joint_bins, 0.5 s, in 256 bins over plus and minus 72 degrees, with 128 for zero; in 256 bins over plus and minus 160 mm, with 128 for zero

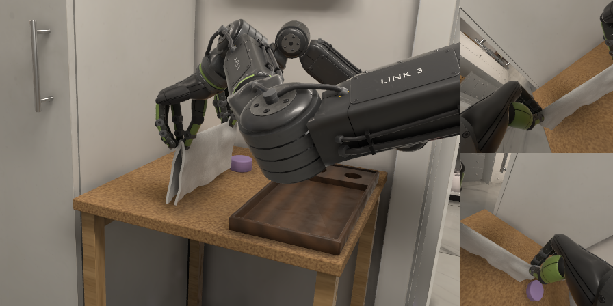R joints 42 19 -16 91 19 -83 18, 624 -224 138, 12 5 -99, 99 -1 12, 1, tips 14 34 125, 17 50 125, 4 52 126, -12 47 122, -28 49 109. L joints 66 8 -63 78 26 -78 57, 623 -20 139, 12 -6 -99, -99 4 -12, 1, tips 14 -34 125, 18 -50 125, 3 -51 126, -12 -47 122, -27 -49 109. Torso joints 418. Base. Camera 174 774 389, 38 -88 -29, -91 -42 5

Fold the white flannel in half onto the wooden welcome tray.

95 140 139 167 133 127 131 0 128 128 128 128 128 128 128 128 128 128 128 128 128 128 128 114 135 119 168 111 106 151 0 128 128 128 128 128 128 128 128 128 128 128 128 128 128 128 128 128 128 128
